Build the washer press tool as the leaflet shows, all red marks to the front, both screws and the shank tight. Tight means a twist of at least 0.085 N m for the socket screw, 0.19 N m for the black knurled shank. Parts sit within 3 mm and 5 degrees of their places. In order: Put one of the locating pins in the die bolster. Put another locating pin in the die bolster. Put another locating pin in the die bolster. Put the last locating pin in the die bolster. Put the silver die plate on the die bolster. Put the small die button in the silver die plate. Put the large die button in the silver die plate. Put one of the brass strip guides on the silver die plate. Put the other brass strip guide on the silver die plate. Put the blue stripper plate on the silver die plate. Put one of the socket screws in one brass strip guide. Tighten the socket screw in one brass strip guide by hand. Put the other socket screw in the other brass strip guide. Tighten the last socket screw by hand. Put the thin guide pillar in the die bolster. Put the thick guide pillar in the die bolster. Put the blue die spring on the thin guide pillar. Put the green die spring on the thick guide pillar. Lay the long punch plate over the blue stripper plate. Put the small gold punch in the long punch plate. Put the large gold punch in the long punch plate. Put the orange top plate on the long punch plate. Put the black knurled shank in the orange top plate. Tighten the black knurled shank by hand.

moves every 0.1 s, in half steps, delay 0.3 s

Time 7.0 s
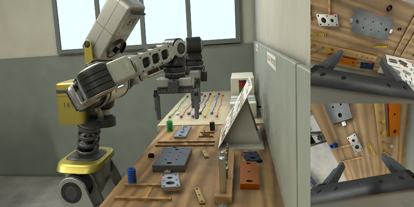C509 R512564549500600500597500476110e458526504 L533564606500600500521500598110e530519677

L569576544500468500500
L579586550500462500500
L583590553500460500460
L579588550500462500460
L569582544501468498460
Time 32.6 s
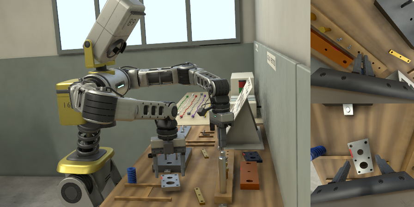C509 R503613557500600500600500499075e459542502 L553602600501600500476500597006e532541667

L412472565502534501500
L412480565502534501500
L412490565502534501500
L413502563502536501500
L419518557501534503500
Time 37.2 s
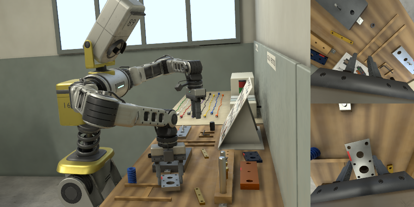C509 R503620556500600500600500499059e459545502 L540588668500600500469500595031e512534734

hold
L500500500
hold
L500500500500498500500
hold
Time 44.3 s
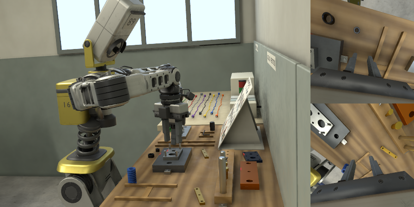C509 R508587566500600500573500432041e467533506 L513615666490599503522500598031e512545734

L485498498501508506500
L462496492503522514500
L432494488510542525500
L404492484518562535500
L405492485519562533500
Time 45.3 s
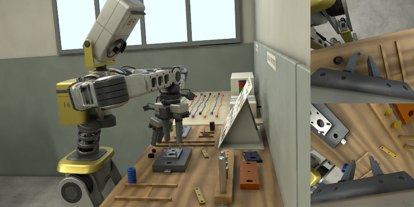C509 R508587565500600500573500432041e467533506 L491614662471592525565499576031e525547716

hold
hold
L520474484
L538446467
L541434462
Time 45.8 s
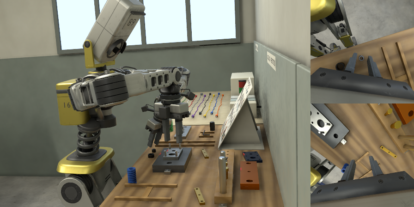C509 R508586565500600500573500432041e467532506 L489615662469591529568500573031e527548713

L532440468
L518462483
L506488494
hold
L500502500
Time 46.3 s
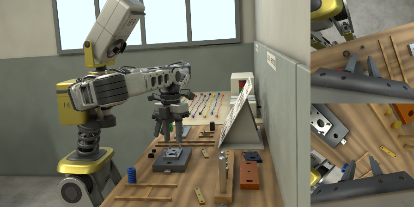C509 R508587565500600500573500432041e467532506 L497601654469591528568500573031e529541709

L496504502
L482528517
L468554532
L461566535e491532518
L466564531
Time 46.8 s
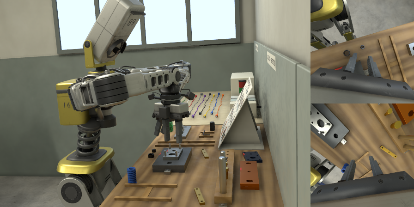C509 R508586565500600500573500432041e467532506 L497602655469591528568500573031e529540709

L479548518
L493530507
L500520500
L501518498
L500514500
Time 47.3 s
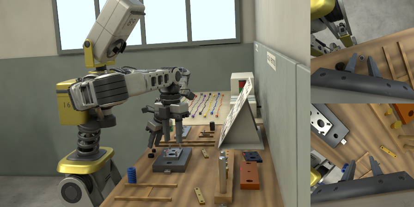C509 R508586565500600500573500432041e467532506 L489617662469591529568500573031e527548713

L500510500
hold
hold
L502498501500500500468
hold
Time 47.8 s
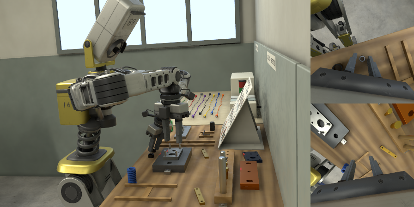C509 R508586565500600500573500432041e467532506 L489621662469591529568500573031e527551712

L500500500
hold
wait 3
L500478500
L501454498500498500500
L508438484500486500500
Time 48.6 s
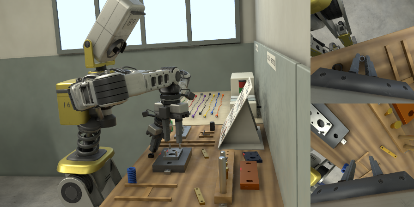C509 R508586565500600500573500432041e467532506 L489620662469591529568500573016e527551713

L517432466500472500500
L532432442500452500500
L543438421500434500500e506466483
L550454406500422500500e510472478
L553472401500420500500e511486471
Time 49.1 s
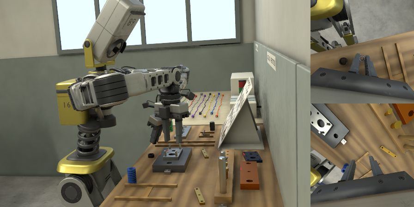C509 R508586565500600500573500432041e467532506 L491608658466591525560500580016e527545713

L554496408500424500500e511498476
L549518420498432499500e509510475
L536544440498450499500e508522477
L522560462498468499500e508528484
L511546483498484499500
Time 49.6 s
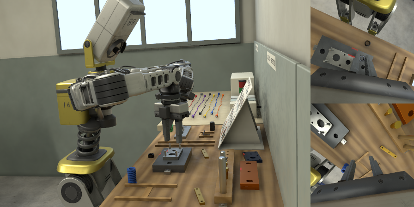C509 R508586565500600500573500432041e467532506 L504598635458591499497499600016e529539707

L505522496
L500508500
hold
hold
hold
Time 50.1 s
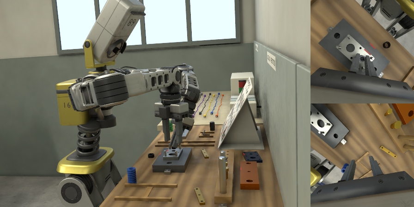C509 R508586565500600500573500432041e467532506 L510608626460591487470500595016e531544703

L500504500501500498500
L502510501
L502512501
L502510501
L500506500
hold
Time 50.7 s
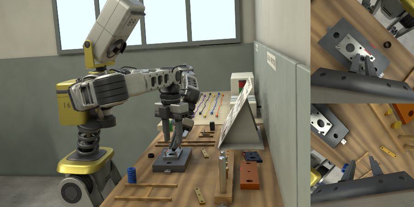C509 R508586565500600500573500432041e467532506 L510609626461591488470500595016e531545703

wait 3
L500500500
hold
hold
L500500500500502500510
L500500500500502500508
hold
hold
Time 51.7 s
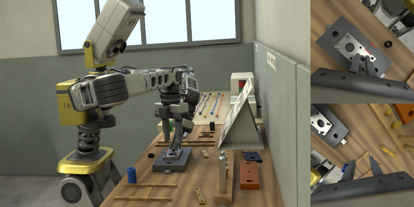C509 R508586565500600500573500432041e467532506 L510611626461591488470500595016e531545703

L500490500
L500472500
L506460502502492497500
L517460506503480492500
R498504511500504500500 L535470513505462489508
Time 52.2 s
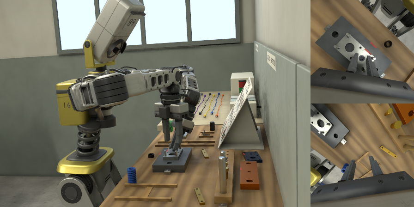C509 R508586565500600500573500432041e467532506 L510610626461591488471500596024e531545703

R492510528500512500500 L552482519510444485500
R485518554497522501500 L565494525513432483500
R477524580496530502500 L570504528516424482500e488474523
R474528600498538503500 L572516532518422483500e491474514
R469530608498542503500 L571530533521420485500
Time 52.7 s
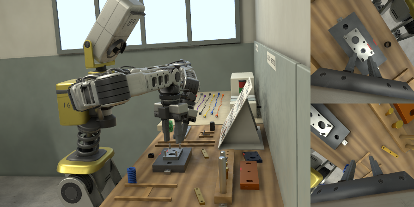C509 R508587568500600500570500429041e469532507 L517602628472595483447499585032e529539709

R467534612500544504500 L567540533524424489500
R468536614500544504500 L559544530521430492500
R468538614500546504500 L546548525518444495500
R468538614500546504500e567512618 L531550518513462499500
R468538614501544503500 L517538511507478500500
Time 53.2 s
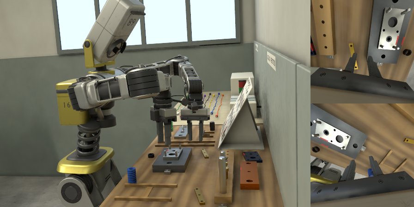C509 R500595594496600498543500410041e491531524 L535607636496599490404499530032e527534711

R469540616501544503500 L507518504
R470538611502542504500
R472536600502540504500
R477534580501532503500 L500498500500500500500
R485532557501522503500
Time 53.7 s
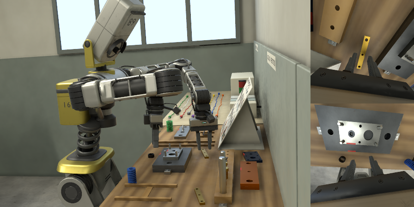C509 R491606624492600499503499400041e508536555 L543617641500600500400500498032e529538707

R492524531502512501500
R498516511
R501510503
hold
hold
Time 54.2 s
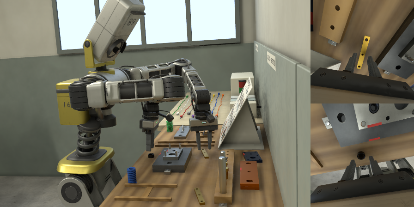C509 R486614643489599502478499402041e510543575 L543617641500600500400500498032e529538707

hold
R501510498
R500520500
R500524500
R500520500
R500514500
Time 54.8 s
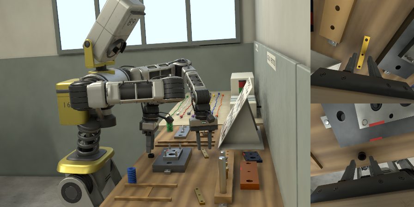C509 R486616644490599502478500402041e510544575 L543617641500600500400500498032e529538707

hold
R500502500
R500502500500500500460
hold
hold
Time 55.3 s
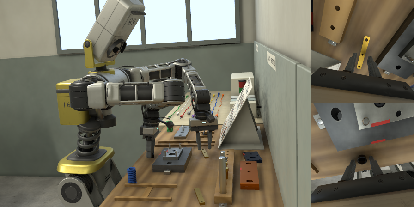C509 R486621644490599502478500402041e510547575 L543617641500600500400500498032e529538707

hold
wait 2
R500482500
R501462498
R509450486
R521448471
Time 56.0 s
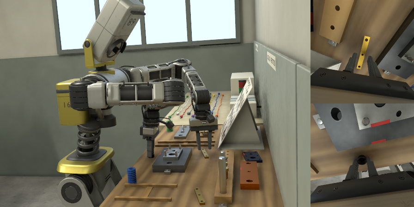C509 R486621644490599502478500402025e510547575 L543617641500600500400500498032e529538707

R536454452
R548464436
R554478426
R557490422
R552498426
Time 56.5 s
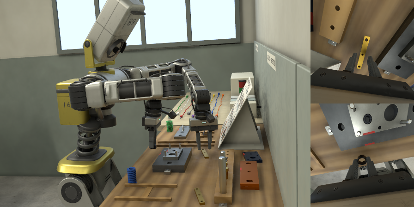C509 R490609638490599503478500402025e510540567 L543617641500600500400500498032e529538707

R546504435
R536510452
R524514470
R511512486
R502508497
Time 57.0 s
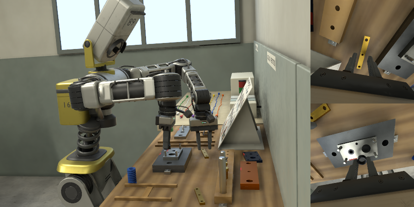C509 R504606619489599503478500402025e505538546 L543617641500600500400500498032e529538707

R500504500
hold
hold
R500504500
R500510500499502497500
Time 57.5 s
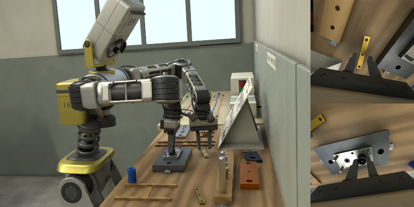C509 R507609614490599502478500402025e504539543 L543617641500600500400500498032e529538707

R500512500
R500510500500500500500
R500506500
hold
hold
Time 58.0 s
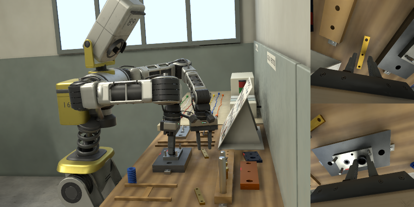C509 R507611614491600502478500403025e504540543 L543617641500600500400500498032e529538707

R500504500501500503500
R499502502501500506500
R498502499501500506500
hold
R501500498
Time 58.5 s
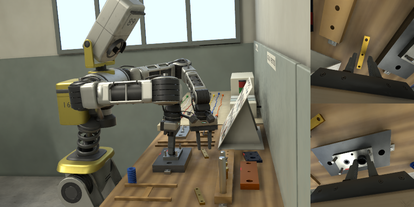C509 R507611614489599502478500402025e504540543 L543617641500600500400500498032e529538707

R503500499
R504500500
hold
R502500501
R501500503
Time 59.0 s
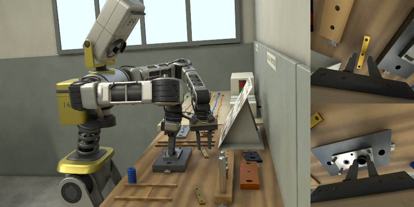C509 R507611614487599503478500402025e504541543 L543617641500600500400500498032e529538707

R499500502
hold
R500500500
R501502498
hold
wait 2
